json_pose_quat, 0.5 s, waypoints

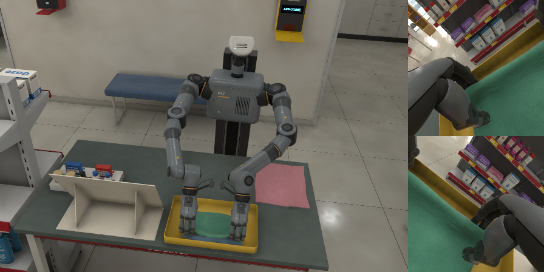R 788 -89 45, 1 0 -100, 100 6 1, 44, tips 17 17 124, 26 77 124, 6 77 124, -15 77 121. L 779 92 42, 0 -1 -100, -100 -6 0, 44, tips 17 -16 124, 26 -77 125, 6 -77 125, -15 -77 121. Base. Camera 1846 94 1200, -83 -12 -55, -17 98 4
{"right": {"position": [0.788, -0.089, 0.045], "rotation": [0.001, 0.685, 0.729, 0.003], "gripper": 0.044, "thumb": [0.017, 0.017, 0.124], "index": [0.026, 0.077, 0.124], "middle": [0.006, 0.077, 0.124], "ring": [-0.015, 0.077, 0.121]}, "left": {"position": [0.779, 0.092, 0.042], "rotation": [0.006, 0.728, -0.686, 0.003], "gripper": 0.044, "thumb": [0.017, -0.016, 0.124], "index": [0.026, -0.077, 0.125], "middle": [0.006, -0.077, 0.125], "ring": [-0.015, -0.077, 0.121]}, "base": [0.000, 0.000, 0.000]}

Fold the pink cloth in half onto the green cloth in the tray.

{"right": {"position": [0.796, -0.088, 0.053], "rotation": [0.025, 0.686, 0.726, 0.028], "thumb": [0.017, 0.017, 0.123], "ring": [-0.016, 0.077, 0.121]}, "left": {"position": [0.787, 0.093, 0.051], "rotation": [-0.015, 0.724, -0.689, 0.027], "middle": [0.006, -0.077, 0.124], "ring": [-0.016, -0.077, 0.121]}}
